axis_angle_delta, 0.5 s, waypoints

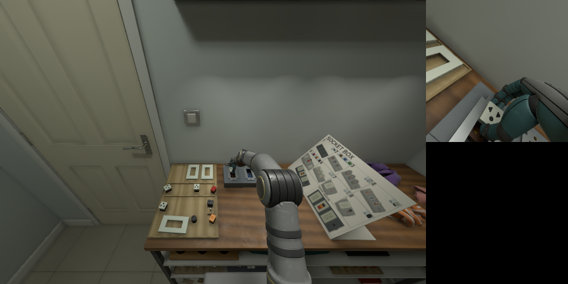R 636 41 63, -1 13 -99, 100 0 0, 31, tips 12 16 104, 20 60 106, 6 60 104. Base. Camera 28 159 677, 82 0 -57, 0 -100 0

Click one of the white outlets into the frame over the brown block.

position: -0.2 0.0 1.3; rotation: 0.20 0.96 -0.18 0.5; gripper: 3.9; thumb: 0.0 -0.3 0.0; index: 0.0 0.4 -0.1; middle: 0.0 0.4 0.0
base: 0.0 0.0 0.0
